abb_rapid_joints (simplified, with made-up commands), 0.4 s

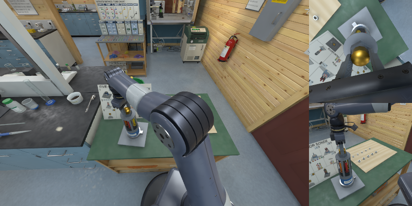R joints -73 42 55 0 84 153, 222 528 303, 0 -1 -100, -98 -17 0, 39. Torso joints 551. Base. Head 33 49. Camera 6 198 774, 56 36 -75, 54 -84 0
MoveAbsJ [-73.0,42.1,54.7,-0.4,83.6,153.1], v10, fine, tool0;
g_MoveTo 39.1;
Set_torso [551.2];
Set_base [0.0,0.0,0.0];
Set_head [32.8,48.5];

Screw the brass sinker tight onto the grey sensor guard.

MoveAbsJ [-73.0,42.1,54.7,-0.4,83.7,154.6], v10, fine, tool0;
g_MoveTo 50.3;
Set_base [0.0,-0.1,0.0];
Set_head [32.6,48.5];
